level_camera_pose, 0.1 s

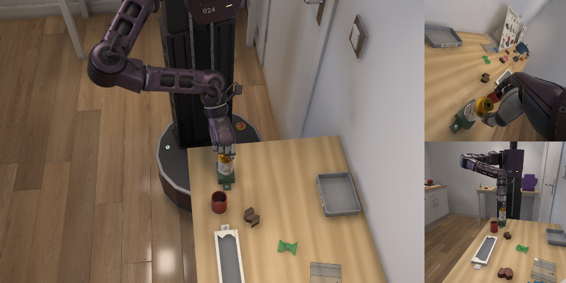R 29 1003 690, 0 100 1, 32 0 -95, 31, tips 13 10 104, 13 70 105, 5 37 63, -8 34 56, -18 33 51. Base. Camera 1146, -1 81 58, 100 1 0
R507751423500600501532500405031t500500500i500500500m500500500r500500500l500500500 B500500500

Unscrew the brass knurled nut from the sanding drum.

R507755422500600500533500405031r500500499
